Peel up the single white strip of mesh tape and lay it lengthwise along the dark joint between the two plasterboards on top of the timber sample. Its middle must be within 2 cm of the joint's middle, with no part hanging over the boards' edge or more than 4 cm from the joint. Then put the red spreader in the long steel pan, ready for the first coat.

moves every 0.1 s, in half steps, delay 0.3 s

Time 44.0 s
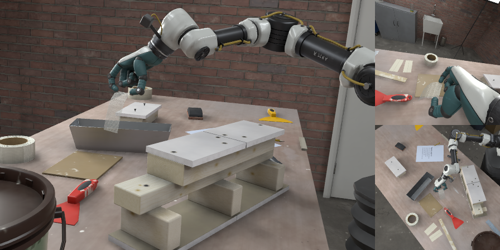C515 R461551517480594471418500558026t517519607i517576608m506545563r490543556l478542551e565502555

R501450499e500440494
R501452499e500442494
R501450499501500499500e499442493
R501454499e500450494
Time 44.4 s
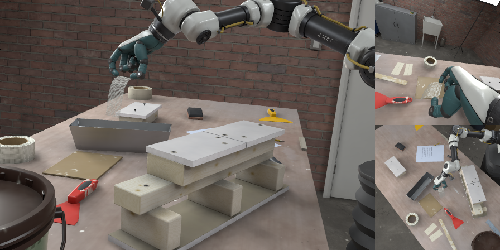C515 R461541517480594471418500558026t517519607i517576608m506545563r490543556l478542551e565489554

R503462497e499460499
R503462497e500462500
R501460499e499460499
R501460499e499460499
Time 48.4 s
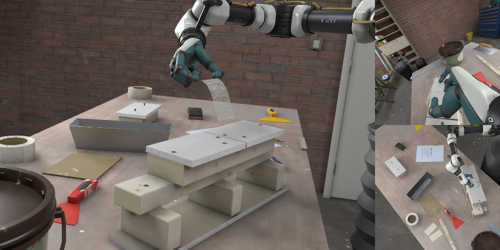C515 R514537472559553440427504432026t517519607i517576608m506545563r490543556l478542551e568497563

R522514504
R511504501
hold
hold
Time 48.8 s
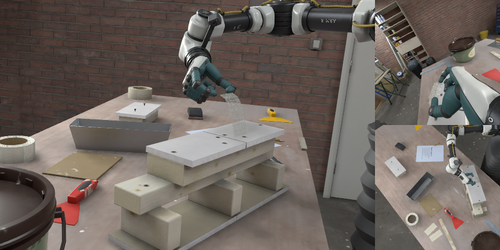C515 R522543474567547443436499423026t517519607i517576608m506545563r490543556l478542551e568499563

hold
hold
R500498497
hold
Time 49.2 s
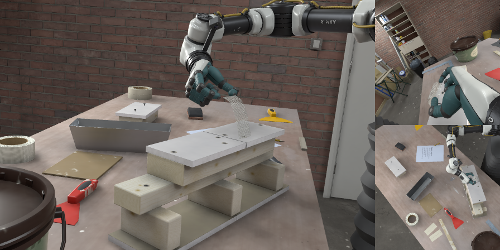C515 R522544474568547444436500423026t517519607i517576608m506545563r490543556l478542551e568499563

Rt502517494
hold
hold
R503506500503498503500
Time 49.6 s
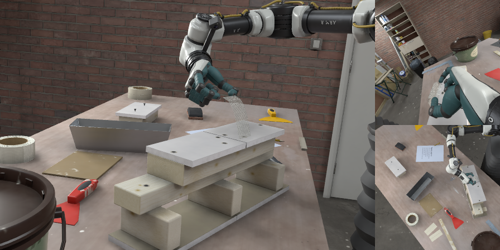C515 R522544474568547443436499423026t517519607i517576608m506545563r490543556l478542551e568500563

R501512504505498506500
R497516508507498507500
R489516512508500509500
R487514512508500509500
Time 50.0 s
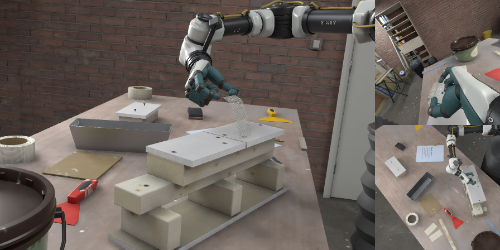C515 R522545475567549444437500423026t519519607i517576608m506545563r490543556l478542551e568501563

R484512512509500510500
R487510509508500512500
R488508508508500512500
R493510507508500509500
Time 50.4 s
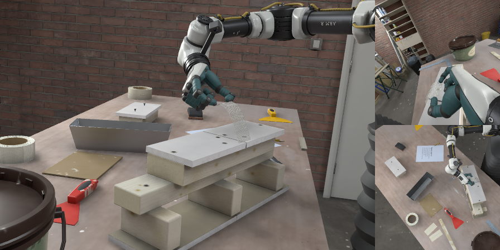C515 R520549477565555447437500422026t519519607i517576608m506545563r490543556l478542551e568502563

R493510507508500509500
R494512505508500509500
R494512505508500509500
R494512503507500507500t499517493
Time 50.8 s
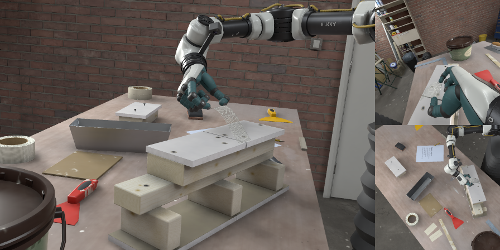C515 R517551479561562451437500422026t519519607i517576608m506545563r490543556l478542551e568502563

R496512504505500509500
R497512503504500507500
R497510503505500506500t498512495i501486495
R497506500t498507497i500490497m500501499
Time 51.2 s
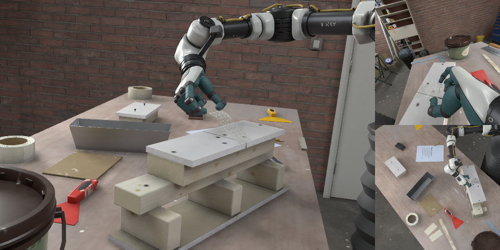C515 R515555481557568454437500422026t519520607i517576608m506545563r490543556l478542551e568503563

Ri500491497
hold
hold
R501504499503500503500t499510497i502488496m500499501
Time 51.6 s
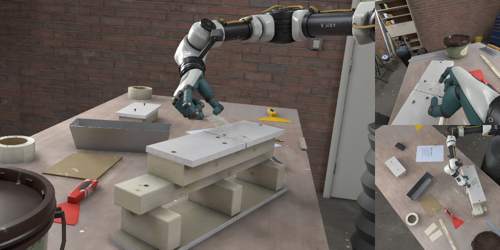C515 R514557482555571455437500422026t518520607i516577608m506545562r490543556l478542551e568504563

R500510500505500506500t499511496i502486495
R500514500507500507500t500513496i503484495
R500512500507500507500t500515495i503483494
R500512500507500507500t500517494i503481492
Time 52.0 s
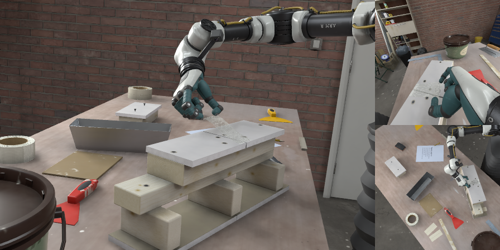C515 R514558482554572456437500422026t517520607i516577608m506545562r490543556l478542551e568504563

R499510501505500509500
R500510500504500507500i503481493
R500508500505500506500
R501506499504500504500
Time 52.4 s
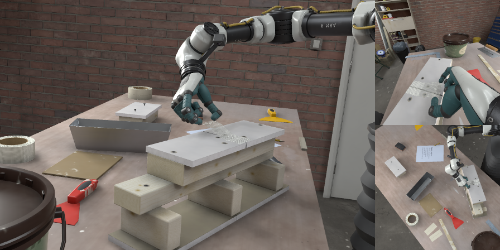C515 R514561482550576459437500422026t517520607i516577608m506545563r490543556l478542551e568503563

R500504500504500504500
R501504499504502504500
R501504499504500504500
R500504497504500504500
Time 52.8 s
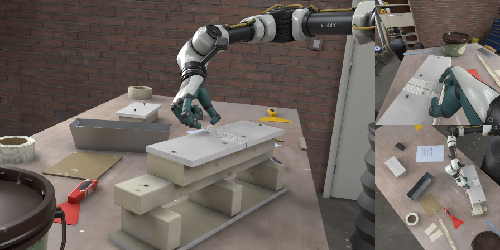C515 R513563483547579462437500422026t517520607i516577609m506545563r490543556l478542551e568502563

R500504497
R501502499501500504500
Rt500513496i502485495
Rt500504499i501495499
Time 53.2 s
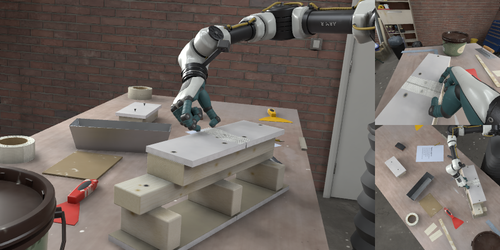C515 R513565483545582464437500422026t517520607i516577609m506545563r490543556l478542551e568501563

Rt500499500i500501502
Rt498497500i499503505
Rt499496500i500504506
Ri499503504
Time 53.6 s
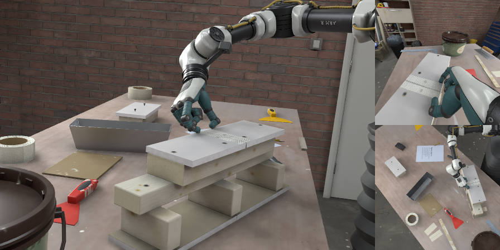C515 R513565483544582464437499422026t517519607i516576609m506545563r490543556l478542551e568499563

hold
R503502497501500499500i499504502
Ri499505502
hold
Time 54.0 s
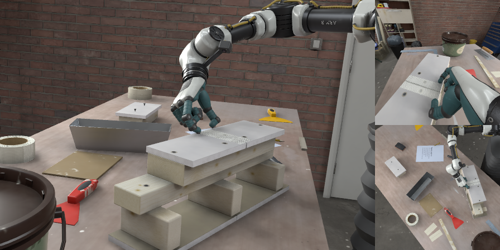C515 R513564483543582463437499422030t516516607i516577613m506545563r490543556l478542551e568499563

R501502499i498506502
Ri498506502
Ri498507502
R500496497500500497500
R500486497497500494500i498507501
R499478499493500490500
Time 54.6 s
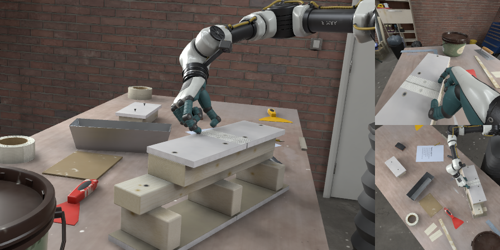C515 R513564483544582463437499422031t516515607i517578614m506545563r490543556l478542551e568499563

R500472500491500487500t500497502i500499497m500499502r500499502l500499501
R501466499489500485500t499497502i500495495m500499506r500498504l500498504
R504458499487500482500t499498502m500498507r500499503l501497504
R503456500487500482500i500498498m500499507r500499506l501499505
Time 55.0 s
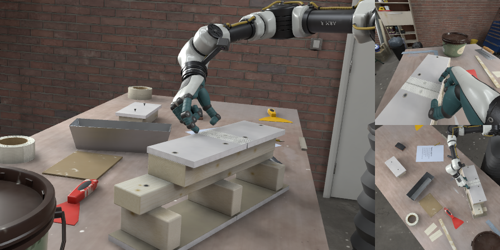C515 R512562483547579461437499422034t516515607i515585615m506545563r490543556l478542551e568502563

R501464499488500487500m500500505
R501478499493500493500m500501504r500500504l500500503
R501488499r500500502
Rr500500502l500500502
